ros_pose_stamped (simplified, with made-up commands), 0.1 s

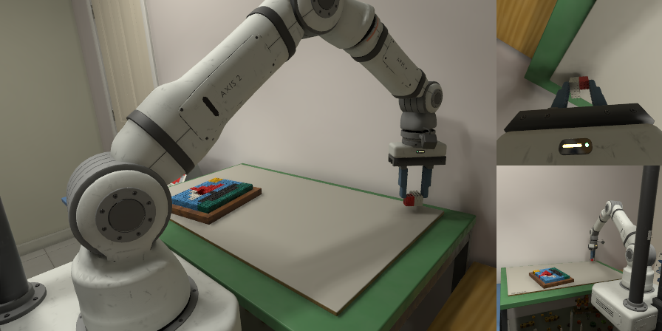R 695 -127 58, 0 0 -100, -64 77 0, 37. Base. Camera -61 -403 363, 63 73 -27, 74 -67 -8
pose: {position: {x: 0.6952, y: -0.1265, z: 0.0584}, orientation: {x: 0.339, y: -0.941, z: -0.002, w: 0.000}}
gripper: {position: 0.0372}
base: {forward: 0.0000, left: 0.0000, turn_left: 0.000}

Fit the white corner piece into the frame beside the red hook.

pose: {position: {x: 0.6798, y: -0.1019, z: 0.0856}, orientation: {x: 0.287, y: -0.958, z: 0.002, w: 0.001}}
gripper: {position: 0.0272}
base: {forward: 0.0001, left: 0.0000, turn_left: 0.000}
